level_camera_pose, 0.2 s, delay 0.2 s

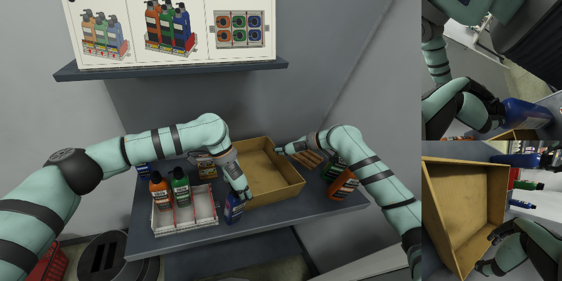R 296 456 467, -5 65 76, -95 21 -24, 40, tips 13 13 105, 18 66 106, 4 66 105. L 82 424 249, 18 98 13, -57 0 82, 23, tips 12 -21 104, 16 -56 105, 3 -57 105. Base. Head -11 38. Camera 1437, 1 67 74, 100 -1 0
R574614367495565576405521476040t500500500i500500500m500500500 L520606312518598513443500582023t500500500i500500500m500500500 B500500500 E500500

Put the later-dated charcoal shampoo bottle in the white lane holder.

L520606312518597513443500582007t505462482i500527488m501513495
